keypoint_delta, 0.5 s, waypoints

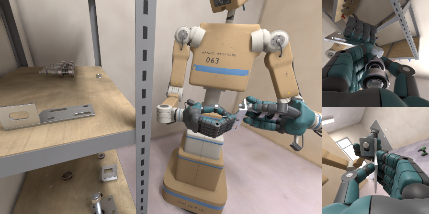R 288 267 517, 95 -10 -29, -18 57 -80, 0, tips 0 -14 179, 43 12 183, 14 12 183, -14 12 183, -43 12 183. L 361 200 485, -98 -8 20, -11 -58 -81, 17, tips 0 24 177, 43 -18 183, 14 -18 183, -14 -18 183, -43 -18 183. Camera 648, 3 40 91, 100 -7 0

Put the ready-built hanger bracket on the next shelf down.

R464494506500503496501497503t500517492i500491496m500491496r500491496l500491497 L500498500501509511498492487t500494499i500507498m500507498r500507498l500507498
